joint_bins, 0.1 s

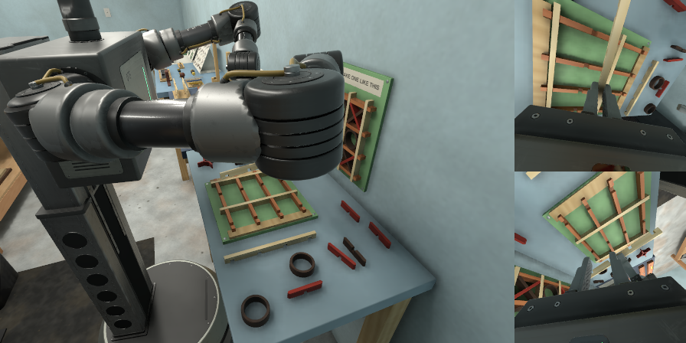R joints 99 33 -95 106 -63 22 85, 497 -111 185, -16 45 -88, -98 6 21, 32. L joints 105 11 -112 121 -50 -10 31, 439 4 124, 12 -33 -94, 23 -91 34, 9. Torso joints 718. Base. Camera 334 -702 563, 11 83 -55, 99 -16 -3

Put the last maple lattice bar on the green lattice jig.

129 128 124 132 126 123 105 74 127 121 126 124 123 133 130 0 128 128 128 128
